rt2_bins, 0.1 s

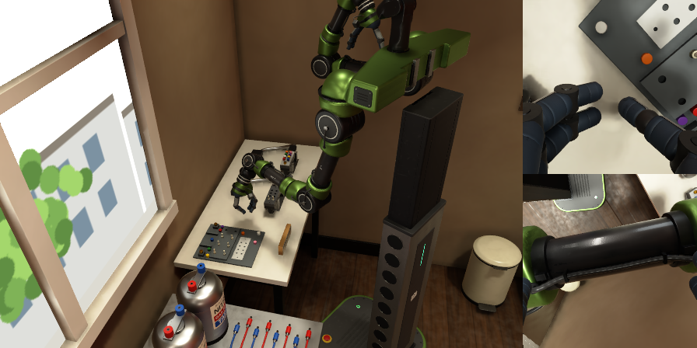R 275 -197 1626, 0 0 -100, 100 0 0, 126, tips 0 -75 146, 12 74 147, -12 74 147. L 533 258 967, -10 -4 -99, 34 94 -7, 13, tips 0 16 146, 12 -14 146, -12 -14 146. Base. Camera -663 1274 2261, 60 -56 -58, -71 -70 -5

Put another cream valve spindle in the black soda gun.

0 128 128 128 128 128 128 0 128 128 128 128 128 128 128 128 128 128 144 121 127 127 120 230 128 128 128 128 128 128 128 128 128 128 128 128
